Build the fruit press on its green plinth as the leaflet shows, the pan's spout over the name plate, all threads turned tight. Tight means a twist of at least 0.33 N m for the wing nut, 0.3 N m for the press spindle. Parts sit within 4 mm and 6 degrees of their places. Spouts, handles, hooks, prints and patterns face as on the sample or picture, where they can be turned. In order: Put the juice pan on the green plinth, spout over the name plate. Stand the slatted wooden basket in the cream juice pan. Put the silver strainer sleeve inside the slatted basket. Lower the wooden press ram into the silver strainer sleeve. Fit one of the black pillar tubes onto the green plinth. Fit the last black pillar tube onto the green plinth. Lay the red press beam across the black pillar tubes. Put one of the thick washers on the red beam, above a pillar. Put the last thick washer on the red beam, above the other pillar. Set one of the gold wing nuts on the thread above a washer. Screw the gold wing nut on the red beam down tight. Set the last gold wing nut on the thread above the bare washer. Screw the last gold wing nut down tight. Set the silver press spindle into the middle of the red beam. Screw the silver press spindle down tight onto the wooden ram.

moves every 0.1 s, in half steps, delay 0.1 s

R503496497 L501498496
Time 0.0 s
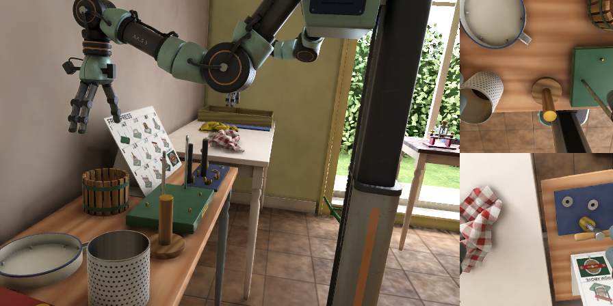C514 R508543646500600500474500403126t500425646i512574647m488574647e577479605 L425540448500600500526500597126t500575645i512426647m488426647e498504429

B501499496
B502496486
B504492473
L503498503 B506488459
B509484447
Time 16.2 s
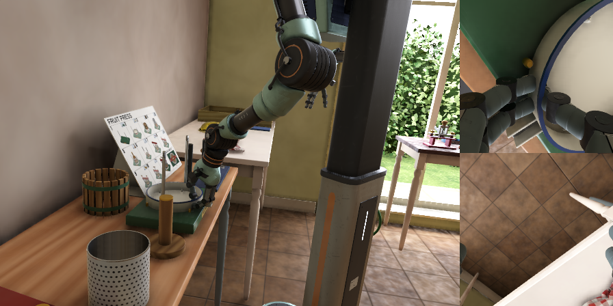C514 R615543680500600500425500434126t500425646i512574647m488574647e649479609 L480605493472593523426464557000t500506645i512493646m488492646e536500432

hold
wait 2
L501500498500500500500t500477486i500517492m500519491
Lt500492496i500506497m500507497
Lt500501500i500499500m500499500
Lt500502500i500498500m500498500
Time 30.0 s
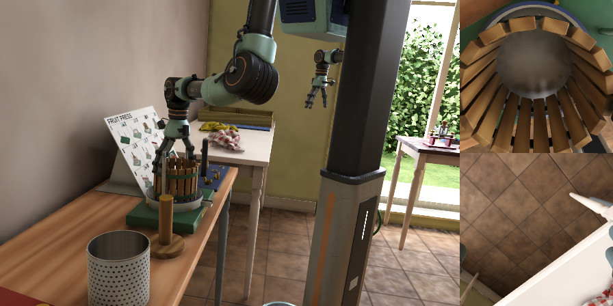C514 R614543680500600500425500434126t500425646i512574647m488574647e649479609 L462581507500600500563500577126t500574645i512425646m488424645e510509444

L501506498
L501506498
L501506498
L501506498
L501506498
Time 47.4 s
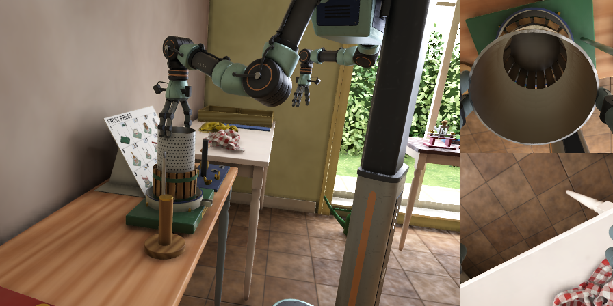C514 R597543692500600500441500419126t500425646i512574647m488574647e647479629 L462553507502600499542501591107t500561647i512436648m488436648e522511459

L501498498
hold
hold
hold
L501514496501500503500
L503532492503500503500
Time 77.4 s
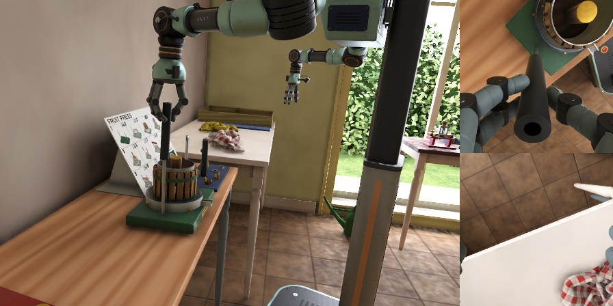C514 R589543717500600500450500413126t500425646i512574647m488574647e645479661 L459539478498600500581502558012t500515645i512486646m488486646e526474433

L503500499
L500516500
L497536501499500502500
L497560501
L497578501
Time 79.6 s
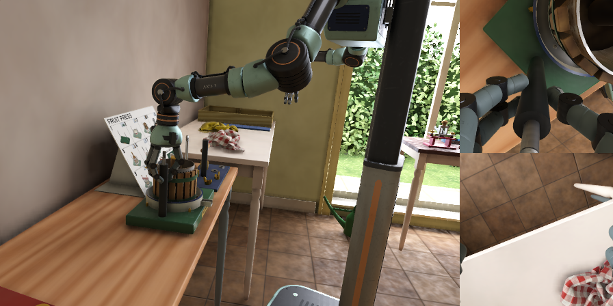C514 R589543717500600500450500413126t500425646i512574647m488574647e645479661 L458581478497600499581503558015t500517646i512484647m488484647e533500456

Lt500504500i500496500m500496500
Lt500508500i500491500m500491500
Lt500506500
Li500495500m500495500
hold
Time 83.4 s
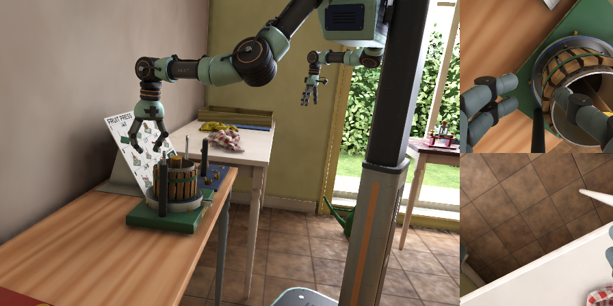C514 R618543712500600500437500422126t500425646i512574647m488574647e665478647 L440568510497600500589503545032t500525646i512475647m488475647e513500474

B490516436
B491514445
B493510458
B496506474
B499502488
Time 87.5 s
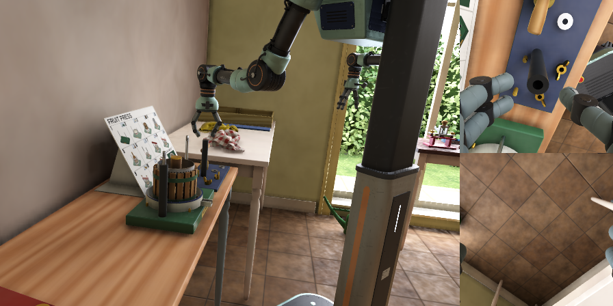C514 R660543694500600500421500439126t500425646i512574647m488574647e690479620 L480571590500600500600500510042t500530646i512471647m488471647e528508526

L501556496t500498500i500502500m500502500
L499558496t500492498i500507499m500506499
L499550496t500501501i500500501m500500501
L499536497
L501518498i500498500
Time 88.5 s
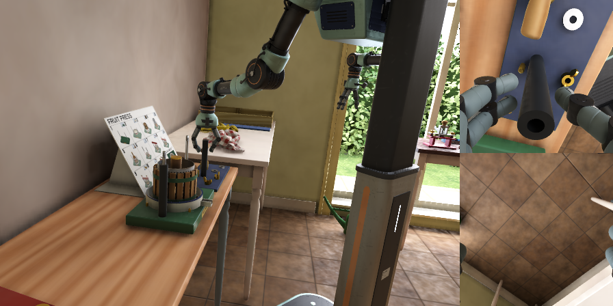C514 R660543694500600500421500439126t500425646i512574647m488574647e690479620 L481587589499600500600501509034t500526645i512475647m488475647e527507528

Li500505500m500506500
Lt500495500i500505500m500506500
Lt500495500i500505500m500506500
Lt500495500i500505500m500506500
Lt500495500i500505500m500506500
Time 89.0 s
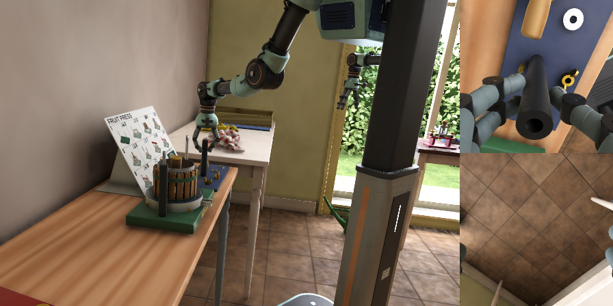C514 R660543694500600500421500439126t500425646i512574647m488574647e690479620 L480587589499600500600501509018t500519645i512482647m488483647e527507528

Lt500501500i500501500m500506500
Lt500499499i500502499m500502499
Lt500491496i500507497m500506497
Lt500483493i500511495m500509495
Lt500484494i500510496
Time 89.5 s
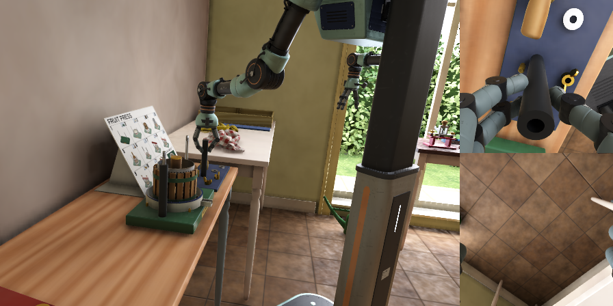C514 R660543694500600500421500439126t500425646i512574647m488574647e690479620 L480587589499600499600501509014t500518645i512485646m488487647e527507528

Lt500486495
Li500511497m500510496
Li500511496m500511496
Lt500486494
Li500512496
Lt500485494
Lm500512496
Li500513495m500512495
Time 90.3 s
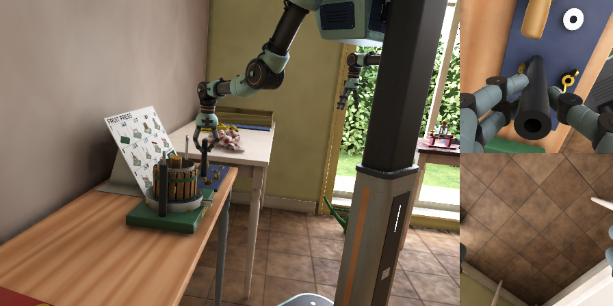C514 R660543694500600500421500439126t500425646i512574647m488574647e690479620 L480587589499600500600501509013t500516645i512485647m488487646e527507528

Lt500485493
Lt500484493m500513495
hold
L499496497t500483493i500514495
L499484497t500483492i500514494m500514494
L499470497
L498454495t500482492i500515494
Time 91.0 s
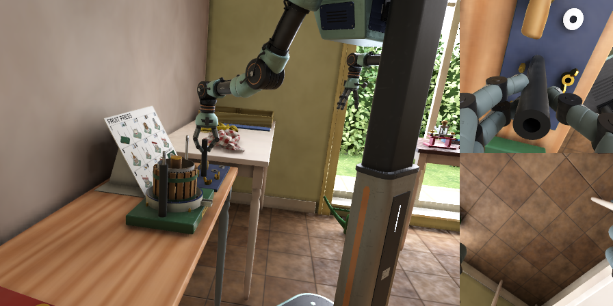C514 R660543694500600500421500439126t500425646i512574647m488574647e690479620 L480586589499600499600501509012t500516645i512485647m488487647e527508528

L495444490
L484440478
L474444464
L465440448
L458430437
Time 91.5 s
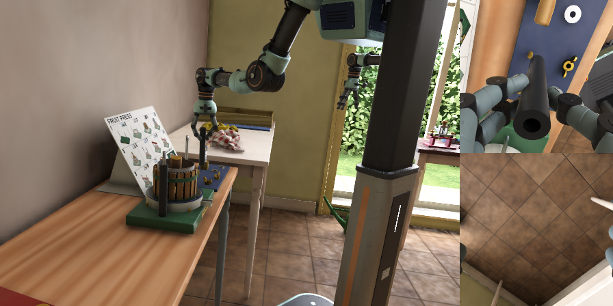C514 R660543694500600500421500439126t500425646i512574647m488574647e690479620 L477572585499600500600501509012t500515645i512485646m488487646e527509522

L462426427502500501500
L467424425
L472424421
L477424420
L483426420
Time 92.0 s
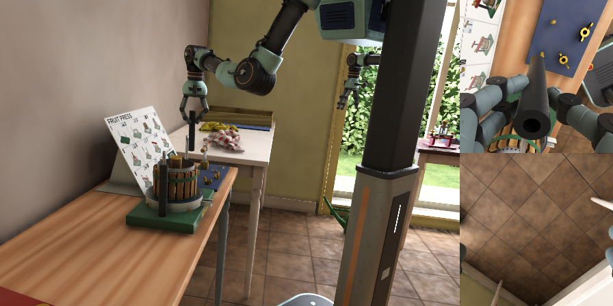C514 R660543694500600500421500439126t500425646i512574647m488574647e690479620 L468553567499600501600501509012t500515645i512485646m488487646e517509504

L490424418499498502500
L496428418
L501430422
L506442434
L506458447
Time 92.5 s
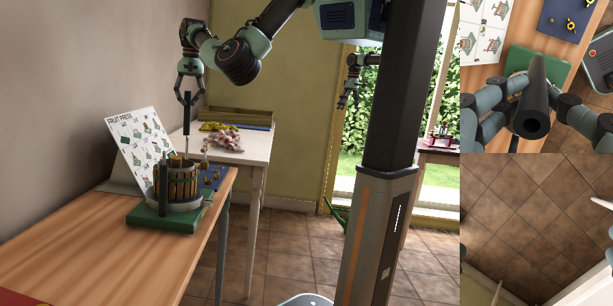C514 R660543694500600500421500439126t500425646i512574647m488574647e690479621 L465534546497600501599503510012t500515645i512485646m488487646e502498478

L506478458
L508496465
L507512473
L505518480
L504512489
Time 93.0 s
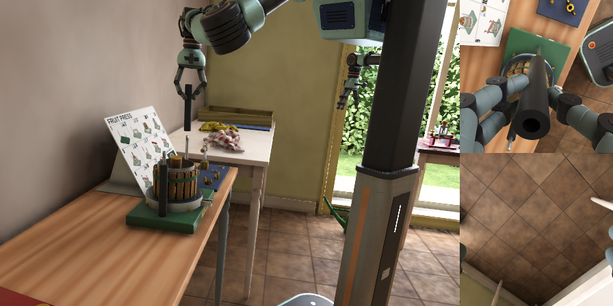C514 R660543694500600500421500439126t500425646i512574647m488574647e690479621 L467530535498600500599502510012t500515645i512485646m488487646e494481460

hold
hold
L501498498
hold
hold
hold
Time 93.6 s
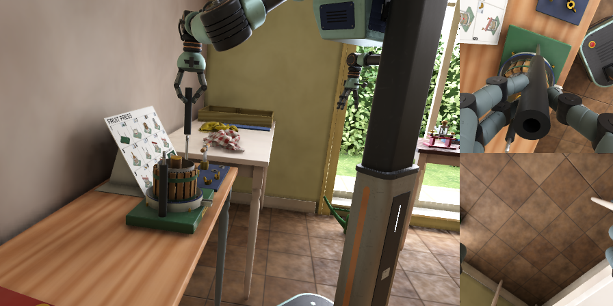C514 R660543694500600500421500439126t500425646i512574647m488574647e690479621 L467532534498600501599502510012t500515645i512485646m488487646e494480459

L503498497
hold
hold
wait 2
L500500500
L500502500
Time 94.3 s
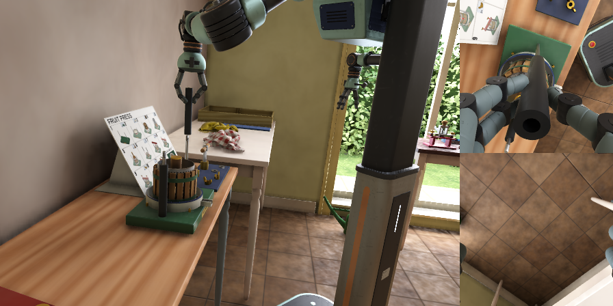C514 R660543694500600500421500439126t500425646i512574647m488574647e690479621 L468532534498600500599502510012t500515645i512485646m488487646e495480459

L501506498
L501508498
L503508499
L505506498
L506506496
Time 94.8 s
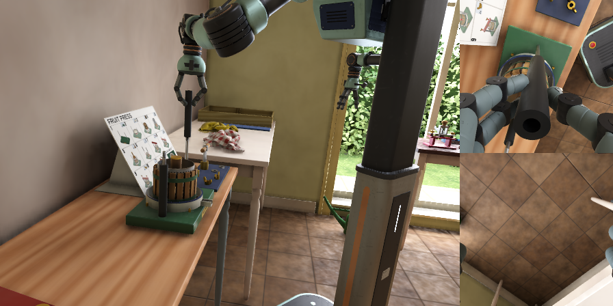C514 R660543694500600500421500439126t500425646i512574647m488574647e690479621 L468534535498600501599502510012t500515645i512485646m488487646e496483460

L507506498
L507508498
L507508498
L505508498
L503506497
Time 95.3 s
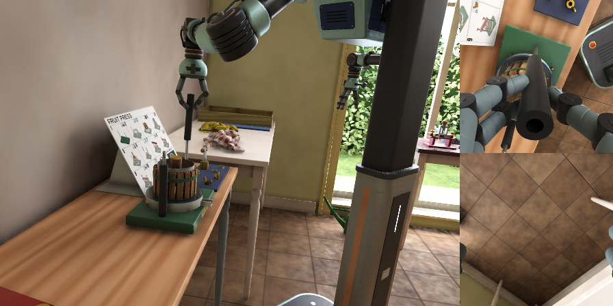C514 R660543694500600500421500439126t500425646i512574647m488574647e690479621 L469537535498600500599502510012t500516645i512485646m488487646e498485460

L503506499
L503506499
hold
hold
hold
L499516497
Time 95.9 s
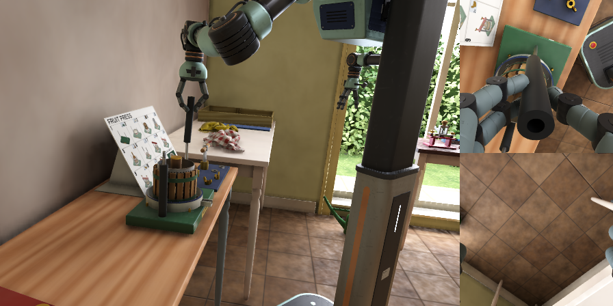C514 R660543694500600500421500439126t500425646i512574647m488574647e690479621 L469539535498600500599502510012t500516645i512485646m488487646e500487460

L494538498499500502500
L494562498
L496578499
L499594497
L501596498
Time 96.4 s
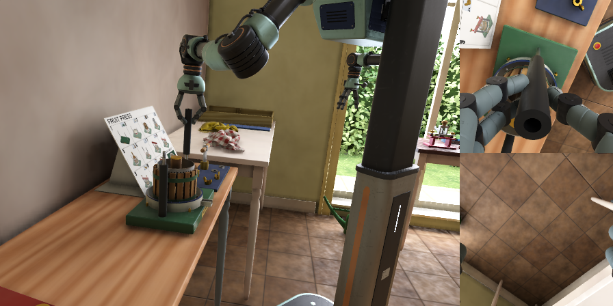C514 R660543694500600500421500439126t500425646i512574647m488574647e690479621 L468552535497600500599503510012t500516645i512485646m488487646e507496464

L501590498
L501578498
L501564498
L501548498
L501534498
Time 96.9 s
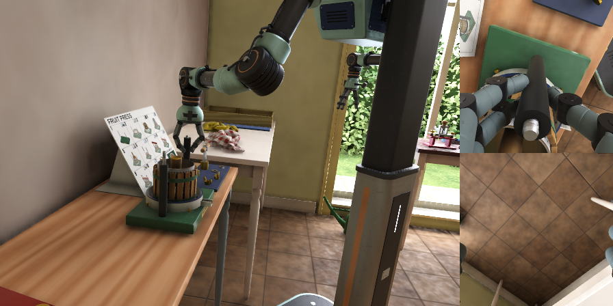C514 R660543694500600500421500439126t500425646i512574647m488574647e690479621 L468575535497600500599503510012t500516645i512485646m488487646e518506472

L501522498
L503510499
hold
hold
L501498498t500491496i500508497m500507497
Lt500500499i500501500m500501500
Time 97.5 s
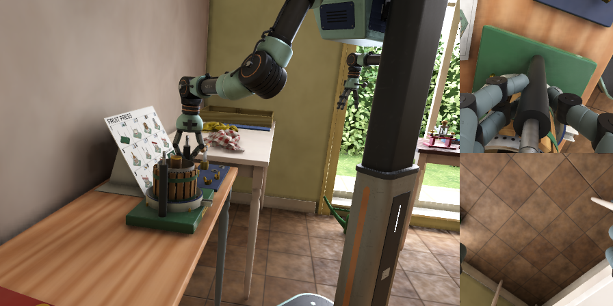C514 R660543694500600500421500439126t500425646i512574647m488574647e690479621 L468581535497600500599503510012t500516645i512485646m488487646e520507474

Lt500502500i500499500m500499500
Lt500502500i500497500m500497500
Lt500503500i500496500m500496500
Lt500508500i500492500m500490500
Li500492500m500490500
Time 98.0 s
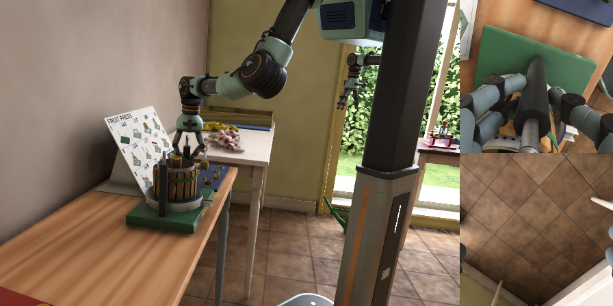C514 R660543694500600500421500439126t500425646i512574647m488574647e690479621 L468581535497600500599503510018t500519645i512482647m488484647e520507474

Li500495500m500493500
Lt500502500
hold
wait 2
L501490498
L501474498
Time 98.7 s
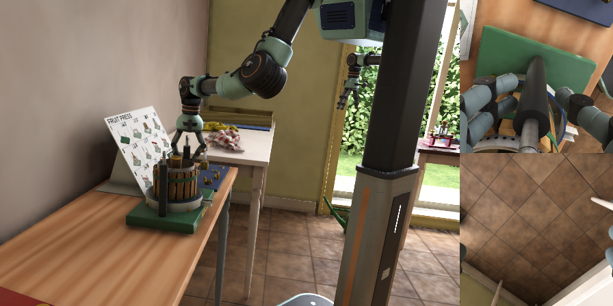C514 R660543694500600500421500439126t500425646i512574647m488574647e690479621 L468581535497600500599503510033t500526645i512475647m488475647e520507474

L499452496
L501430496
L501418498
L501412498
L507422498
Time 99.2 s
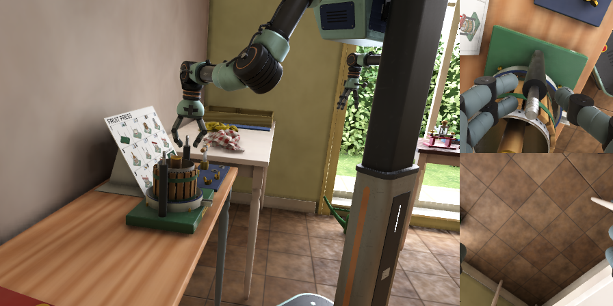C514 R660543694500600500421500439126t500425646i512574647m488574647e690479621 L468567535496600500599504510033t500526645i512475647m488475647e515503469

L517438500
L529456502500500500500
L540474501
L550490496
L553510487
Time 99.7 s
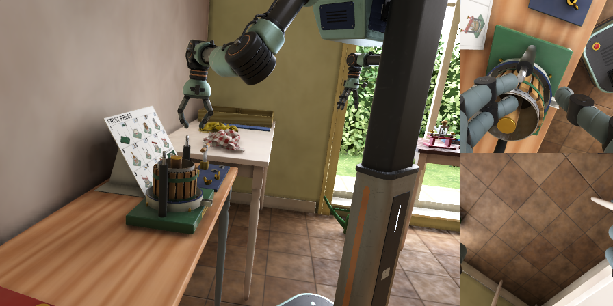C514 R660543694500600500421500439126t500425646i512574647m488574647e689479621 L474552535496600500599504510033t500526645i512475647m488475647e511498464

L550524471
L548534453
L540540433
L532546414
L520548405
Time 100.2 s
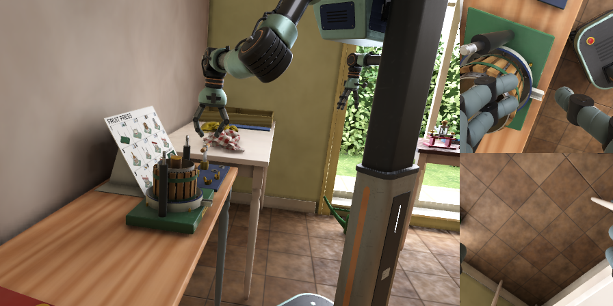C514 R660543694500600500421500439126t500425646i512574647m488574647e690479621 L487559526496600500599504510033t500526645i512475647m488475647e518494452

L509550400
L500550401
L496550401
L494546407
L491540416
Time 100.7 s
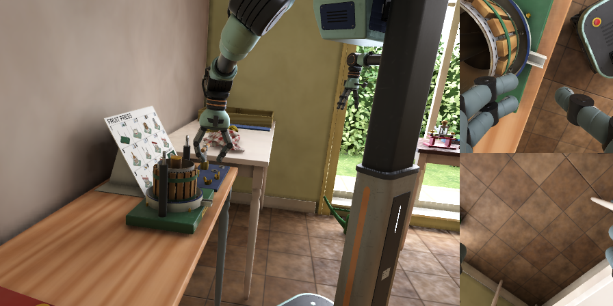C514 R660543694500600500421500439126t500425646i512574647m488574647e689479621 L489573500496600500599504510033t500526645i512475647m488475647e510470436

L491534429
L494524449
L497516465
hold
hold
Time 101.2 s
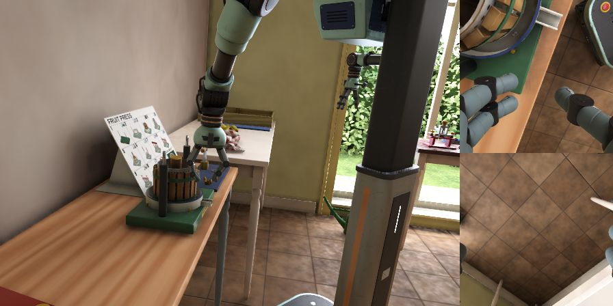C514 R660543694500600500421500439126t500425646i512574647m488574647e689479621 L487581483496600500599504510033t500526645i512475647m488475647e508463434

hold
hold
hold
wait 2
B499502500
B496509499
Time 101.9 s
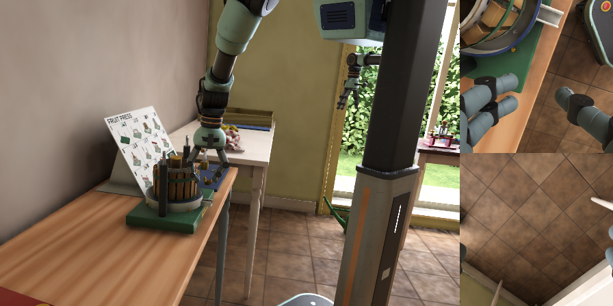C514 R660543694500600500421500439126t500425646i512574647m488574647e689479621 L487581483496600500599504510033t500526645i512475647m488475647e508463434

L501500498 B491518497
B485528496
B480537495
B477545494
B474551493
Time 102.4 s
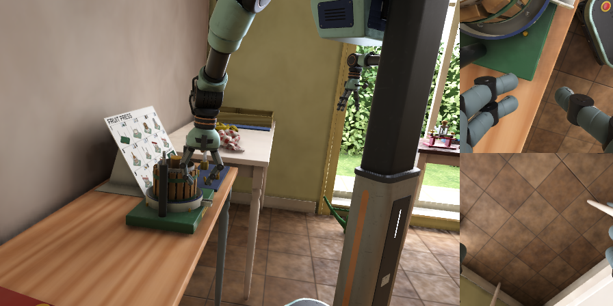C514 R657544683500600499420499440126t500425646i512574647m488574647e686479608 L482581474496600500600504509033t500526645i512475647m488475647e502463424

B471556492
B469558492
B469559492
B470559492
B471558492
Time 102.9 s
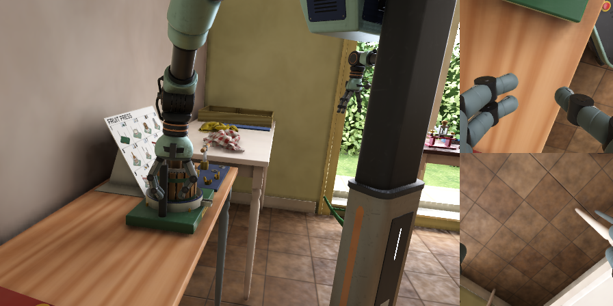C514 R646543650500600500418500442126t500425646i512574647m488574647e673479576 L466581446496600500600504506033t500526645i512475647m488475647e485463396

B472555492
B474549493
B477544494
B481536495
L503496503 B486527496
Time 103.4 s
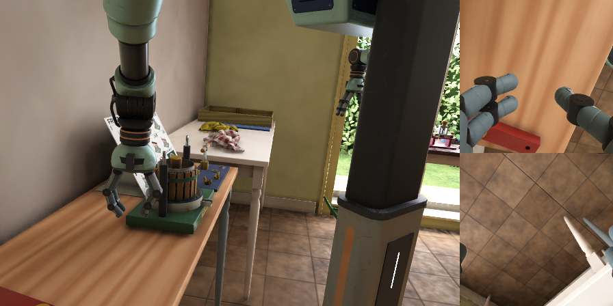C514 R636543620500600500417500445126t500425646i512574647m488574647e661479545 L449581421497600501600503503033t500526645i512475647m488475647e468463371

B490519497
B496509499
hold
hold
hold
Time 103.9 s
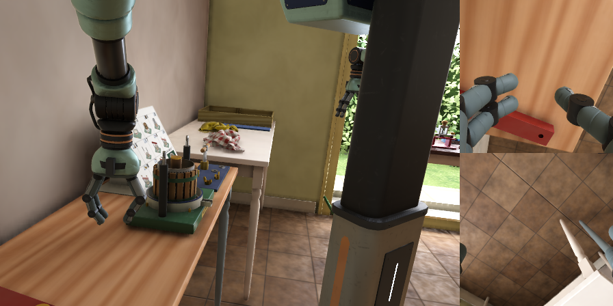C514 R632543611500600500416500445126t500425646i512574647m488574647e657479536 L444581414497600501600503502033t500526645i512475647m488475647e462463363

hold
hold
hold
hold
hold
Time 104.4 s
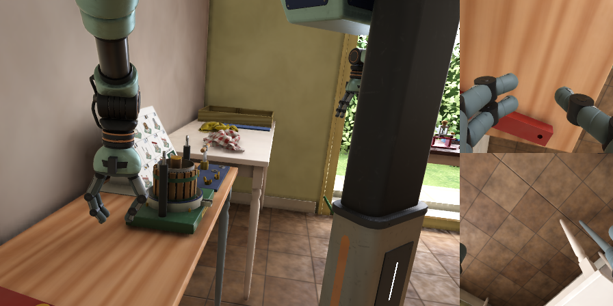C514 R633543611500600500416500445126t500425646i512574647m488574647e657479536 L445581414496600501600504502033t500526645i512475647m488475647e462463364

hold
L489504507500494500500t500502500i500498500m500498500
L473510512500486500500t500510500i500490500m500490500
L455518514500476500500t500514500i500486500m500486500
L443522512500468500500
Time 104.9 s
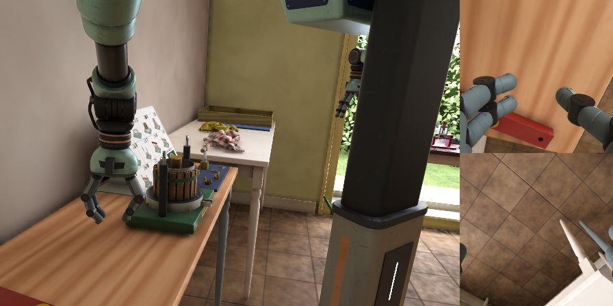C514 R633543612500600500416500445126t500425646i512574647m488574647e657479536 L442582416496600500600504507038t500528645i512473647m488473647e464467364

L442524503501462498500
L446522490501460498500
L455520472500460500500
L461522455500456500500
L471526437502448501500
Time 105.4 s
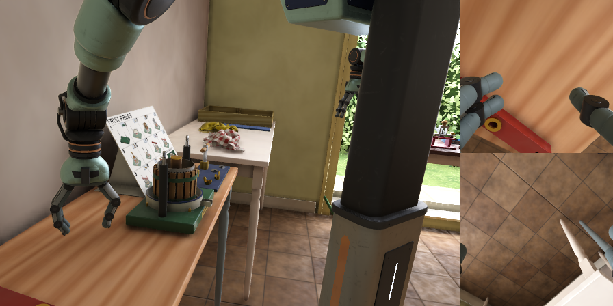C514 R633543612500600500416500445126t500425646i512574647m488574647e657479536 L427588415498600499592502540061t500540645i512462647m488462647e466477369

L478530423502440501500
L485532414500438500500
L490532412501438498500
L495530416503444499500
L499528423502454501500
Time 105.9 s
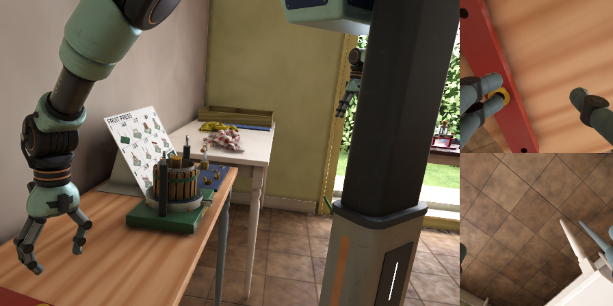C514 R633543611500600500416500445126t500425646i512574647m488574647e657479536 L422597395500600499558501582061t500540645i512461647m488462647e467479369

L504522440500468500500
L505516455500480500500
L502508475499490502500
L501502490
hold
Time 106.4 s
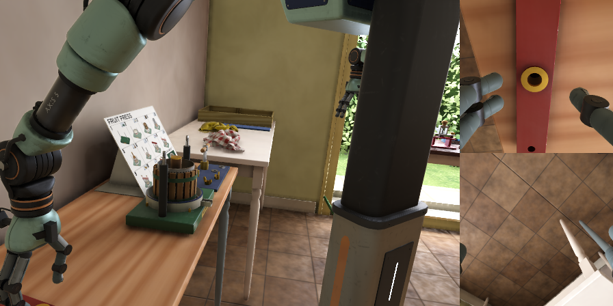C514 R633543611500600500416500445126t500425646i512574647m488574647e657479536 L422602381500600500533500594061t500540645i512461647m488462647e470481369

hold
L501516498t500496500i500504500m500503500
L499536497499502497500t500495500m500504500
L500546500t500497500i500503500m500503500
L500546500t500493499i500505499m500506499
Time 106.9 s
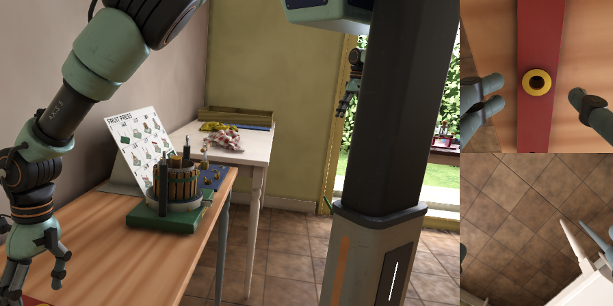C514 R633543611500600500416500445126t500425646i512574647m488574647e657479536 L422606380500600500533500594057t500537645i512464647m488463647e471486373

L501538498t500500501i500501500m500501500
L501526498t500501500
L503512499
Li500499500
L501500498
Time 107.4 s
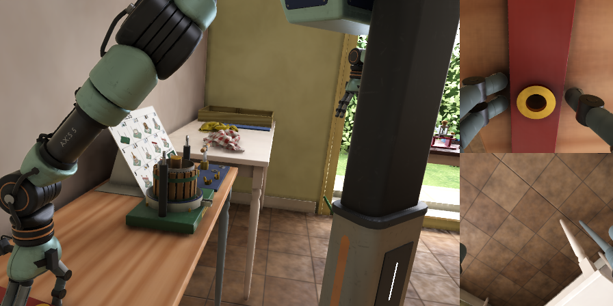C514 R633543612500600500416500445126t500425646i512574647m488574647e657479536 L422615381501600500534500594053t500536645i512466647m488466647e471494382

hold
hold
Lt500496500i500504500m500504500
Lt500495500i500505500m500505500
Li500505500m500505500
Lt500495500i500505500m500505500
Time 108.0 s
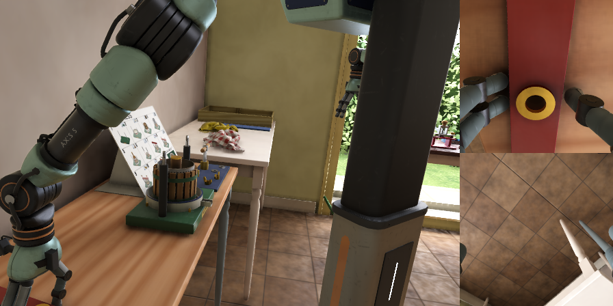C514 R633543612500600500416500445126t500425646i512574647m488574647e657479536 L422615381501600499534500594049t500534645i512467647m488468647e471495383

Lt500496500i500505500m500505500
Lt500496500i500505500m500502500
Lt500499500i500501500
Lt500490498i500508498m500509498
Lt500480493i500516495m500517495
Lt500473490i500521493m500522493
hold
Lt500474490i500522493m500522493
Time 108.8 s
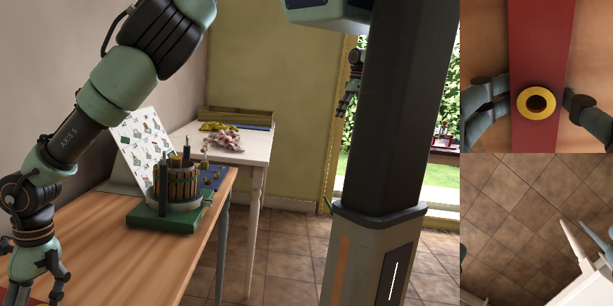C514 R633543611500600500416500445126t500425646i512574647m488574647e657479536 L422615381501600499534500594038t500528645i512473646m488473646e471495383

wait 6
L500488500
L501478503
L502466511502504501500
L504458525502506501500
L506450549500510500500
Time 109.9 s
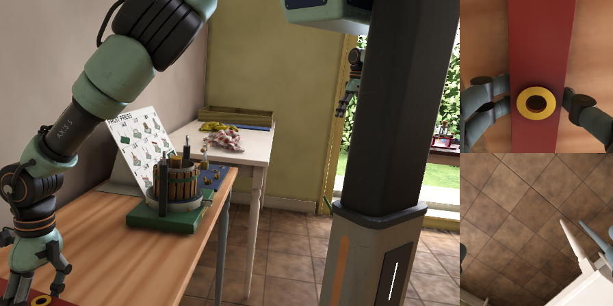C514 R633543611500600500416500445126t500425646i512574647m488574647e657479536 L422610383500600500535500594038t500528645i512473646m488473646e472491378

L509446571500516500500
L512444587500522500500
L516440594500524500500
L517440597502526501500
L519438598502530501500
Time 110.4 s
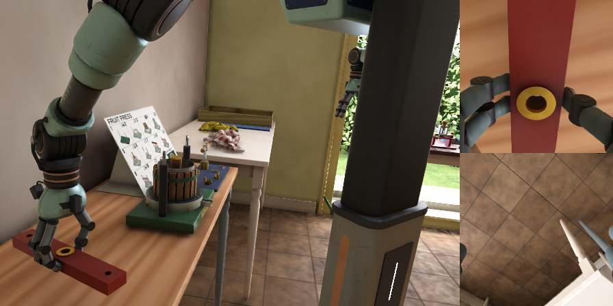C514 R633543611500600500416500445126t500425646i512574647m488574647e657479536 L425596404500600499551501586038t500528645i512473646m488473646e469482370

L521438594501532498500
L522440594501532498500
L524438597502534501500
L526438596502534501500
L529440593501534498500
